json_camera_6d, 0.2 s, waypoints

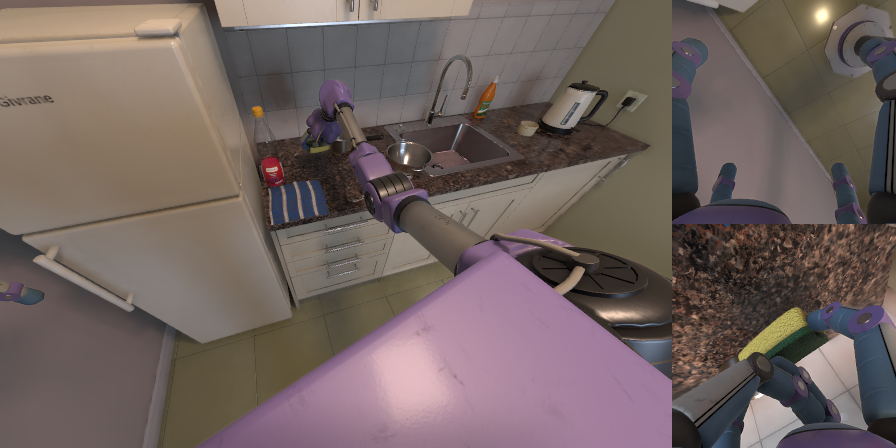R -79 -339 953, -29 23 93, -41 -91 10, 0, tips 0 35 115, 47 0 180, 0 -7 140, -48 0 180. L -563 151 304, 0 66 75, 87 -38 33, 195, tips 0 110 179, 110 0 179, 0 -110 179, -110 0 179. Camera 617, 0 -66 -75
{"right": {"position": [-0.079, -0.339, 0.953], "rotation": [-0.867, 0.348, -0.355, -0.407, -0.908, 0.103], "gripper": 0.000, "thumb": [0.000, 0.035, 0.115], "index": [0.047, 0.000, 0.180], "middle": [0.000, -0.007, 0.140], "ring": [-0.048, 0.000, 0.180]}, "left": {"position": [-0.563, 0.151, 0.304], "rotation": [-0.500, -0.651, 0.571, 0.866, -0.376, 0.329], "gripper": 0.195, "thumb": [0.000, 0.110, 0.179], "index": [0.110, 0.000, 0.179], "middle": [0.000, -0.110, 0.179], "ring": [-0.110, 0.000, 0.179]}}

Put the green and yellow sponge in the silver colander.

{"right": {"position": [-0.035, -0.352, 0.929], "rotation": [-0.919, 0.261, -0.296, -0.331, -0.919, 0.214], "gripper": 0.000, "thumb": [0.000, 0.034, 0.120], "index": [0.043, 0.000, 0.179], "middle": [0.000, -0.013, 0.131], "ring": [-0.043, 0.000, 0.179]}, "left": {"position": [-0.563, 0.151, 0.304], "rotation": [-0.500, -0.651, 0.571, 0.866, -0.375, 0.330], "gripper": 0.195, "thumb": [0.000, 0.110, 0.179], "index": [0.110, 0.000, 0.179], "middle": [0.000, -0.110, 0.179], "ring": [-0.110, 0.000, 0.179]}}
